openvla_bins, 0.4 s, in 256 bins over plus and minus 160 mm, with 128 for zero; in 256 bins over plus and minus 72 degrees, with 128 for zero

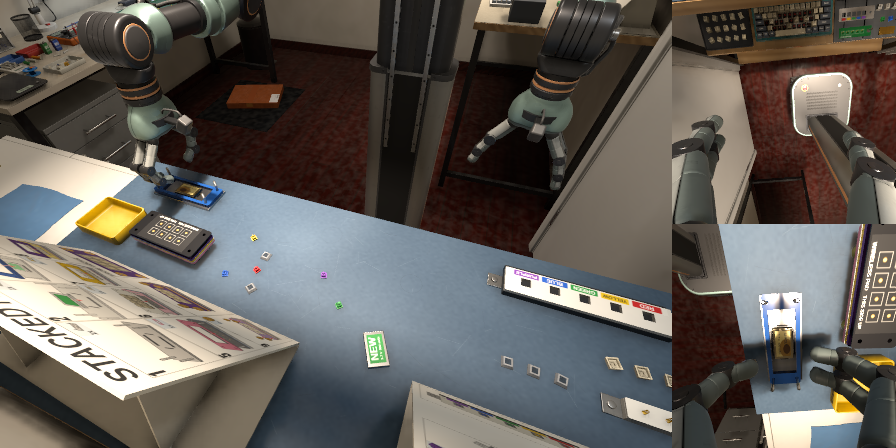R -307 -105 653, 2 67 74, -39 69 -62, 50, tips 0 -34 131, 12 34 132, -12 33 132. L 335 -108 631, 3 66 75, -87 -35 34, 126, tips 0 75 145, 12 -74 147, -12 -74 147. Base. Camera 471, -3 -67 -75

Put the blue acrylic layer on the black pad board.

129 147 151 128 128 127 102 128 128 128 128 128 128 128 128 128 128 128 128 128 128 128 255 128 128 128 128 128 128 128 128 128 128 128 128
